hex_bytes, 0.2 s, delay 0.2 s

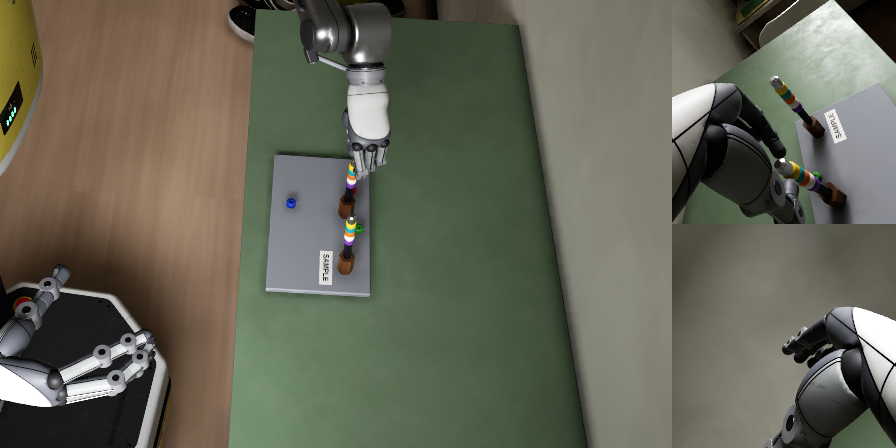R -165 886 533, 63 -7 77, 77 4 -63, 104, tips 9 -10 133, 25 112 135, 7 113 135, -11 113 131. L 145 1293 1083, 0 100 0, -19 0 98, 13, tips 16 -30 123, 18 -71 124, 7 -47 80, -11 -44 71. Base. Camera 1444, 7 80 59, 100 -9 0

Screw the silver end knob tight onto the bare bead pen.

8037F78018008008000008008008008008008008008008008008008008008087F880A804588E18800800800800800800800800800800800800800800800
